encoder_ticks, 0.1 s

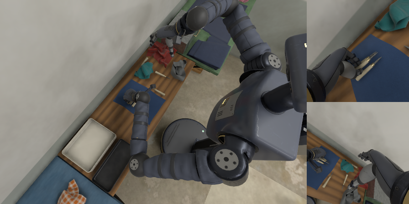R joints 102 38 -76 117 72 -97 75, 499 -105 364, 0 0 -100, 100 0 0, 96, tips 15 -12 123, 21 106 124, 4 106 125, -13 107 122, -28 104 102. L joints 53 31 -74 97 28 -68 58, 567 77 33, 0 1 -100, -98 19 0, 10, tips 15 -33 124, 20 -59 126, 4 -57 126, -13 -55 122, -28 -54 110. Torso joints 712. Base. Camera 311 347 876, 14 -35 -92, -85 -52 7
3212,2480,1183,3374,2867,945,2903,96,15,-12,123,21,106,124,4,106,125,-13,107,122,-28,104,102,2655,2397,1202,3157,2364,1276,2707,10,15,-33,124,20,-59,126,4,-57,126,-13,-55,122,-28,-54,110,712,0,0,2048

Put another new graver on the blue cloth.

3212,2480,1183,3374,2867,945,2903,96,15,-12,123,21,106,124,4,106,125,-13,107,122,-28,104,102,2655,2397,1202,3157,2364,1275,2707,13,15,-31,124,20,-61,126,4,-60,126,-13,-57,122,-28,-57,110,712,0,0,2048
